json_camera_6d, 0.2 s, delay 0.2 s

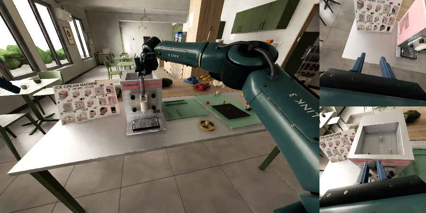R -101 -182 593, -36 18 92, 89 -23 39, 22. L -471 -50 321, -13 35 93, 98 -10 18, 43. Base. Camera 530, 0 -86 -50
{"right": {"position": [-0.101, -0.182, 0.593], "rotation": [-0.279, -0.957, 0.079, 0.892, -0.228, 0.391], "gripper": 0.022}, "left": {"position": [-0.471, -0.050, 0.321], "rotation": [-0.152, -0.932, 0.330, 0.980, -0.098, 0.176], "gripper": 0.043}, "base": [0.000, 0.000, 0.000]}

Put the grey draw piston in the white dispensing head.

{"right": {"position": [-0.101, -0.173, 0.598], "rotation": [-0.279, -0.957, 0.086, 0.892, -0.225, 0.392], "gripper": 0.000}, "left": {"position": [-0.471, -0.050, 0.321], "rotation": [-0.152, -0.932, 0.330, 0.980, -0.098, 0.176], "gripper": 0.043}, "base": [0.000, 0.000, 0.000]}
